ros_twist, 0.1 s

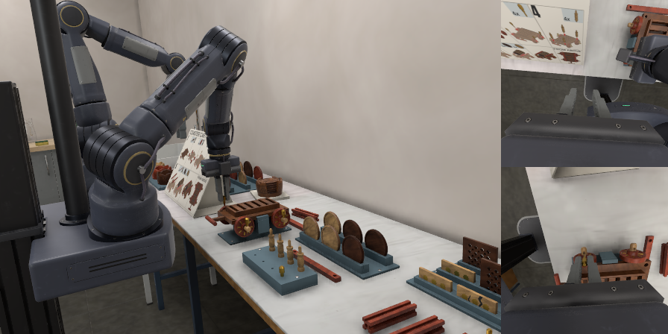R 385 101 104, 0 -1 -100, 100 -1 0, 10. L 319 263 293, 0 0 -100, -1 -100 0, 30. Base. Camera -44 -1048 440, 41 89 -20, 90 -43 -8

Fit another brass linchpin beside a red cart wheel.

right_twist: {linear: {x: 0.001, y: 0.010, z: -0.010}, angular: {x: 0.00, y: 0.00, z: 0.00}}
right_gripper: {position: 0.000}
left_twist: {linear: {x: 0.000, y: 0.000, z: 0.000}, angular: {x: 0.00, y: 0.00, z: 0.00}}
left_gripper: {position: 0.030}
cmd_vel: {linear: {x: 0.000, y: 0.000}, angular: {z: 0.00}}
